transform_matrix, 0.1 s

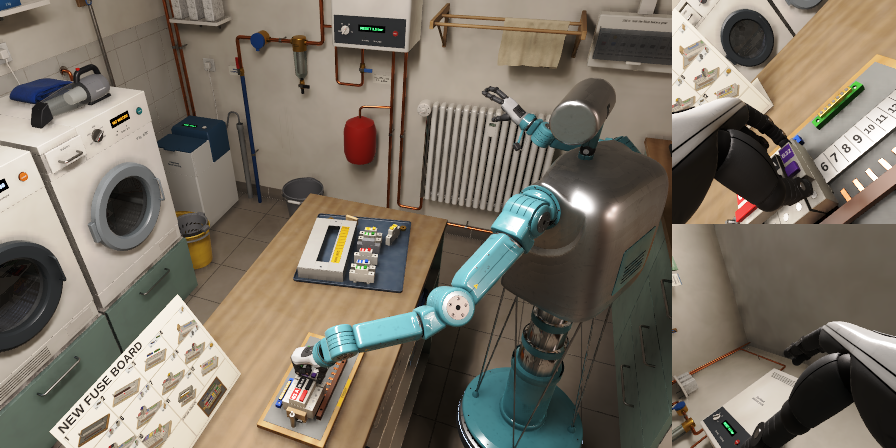R 528 -257 1295, 97 -11 -22, 25 32 91, 96, tips 15 -12 123, 21 106 124, 4 106 125. L 238 806 932, 0 -1 -100, -88 -47 1, 22, tips 18 -20 124, 20 -73 126, 5 -40 64. Base. Camera -467 1245 2014, 64 -50 -58, -63 -78 -3
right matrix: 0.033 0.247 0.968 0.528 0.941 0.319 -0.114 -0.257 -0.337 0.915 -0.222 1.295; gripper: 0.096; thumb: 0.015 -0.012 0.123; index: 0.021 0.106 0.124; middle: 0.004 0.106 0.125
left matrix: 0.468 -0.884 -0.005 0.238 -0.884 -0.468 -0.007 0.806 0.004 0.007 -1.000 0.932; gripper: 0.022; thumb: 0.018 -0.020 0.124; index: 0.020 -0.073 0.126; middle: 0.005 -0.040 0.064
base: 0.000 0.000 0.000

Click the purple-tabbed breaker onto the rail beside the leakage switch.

right matrix: 0.033 0.247 0.968 0.529 0.941 0.319 -0.114 -0.257 -0.337 0.915 -0.222 1.294
left matrix: 0.468 -0.884 -0.006 0.237 -0.884 -0.468 -0.008 0.805 0.004 0.008 -1.000 0.934; gripper: 0.009; thumb: 0.016 -0.019 0.124; index: 0.015 -0.074 0.126
